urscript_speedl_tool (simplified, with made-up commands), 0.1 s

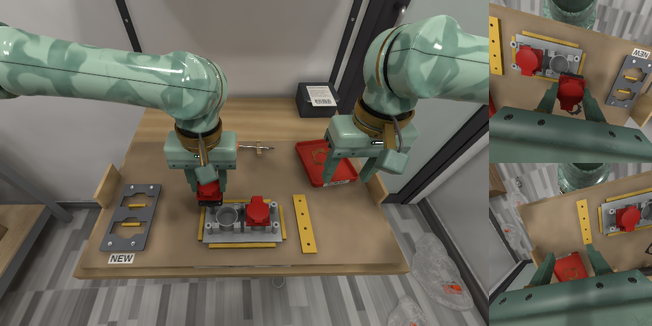R 186 327 246, 1 100 0, -100 1 -2, 59. L -71 366 252, -2 100 -4, -100 -2 0, 44. Base. Head 0 50. Camera 500, 0 77 64, 100 0 0

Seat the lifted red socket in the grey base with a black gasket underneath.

right: speedl(in_tool([0.000, 0.000, 0.000, 0.00, 0.00, 0.00]), a=5)
right: rq_move(117)
left: speedl(in_tool([0.076, -0.082, 0.059, 0.00, 0.00, 0.00]), a=5)
left: rq_move(176)
set_base([0.000, 0.000, 0.00])
set_head([0.00, 0.00])
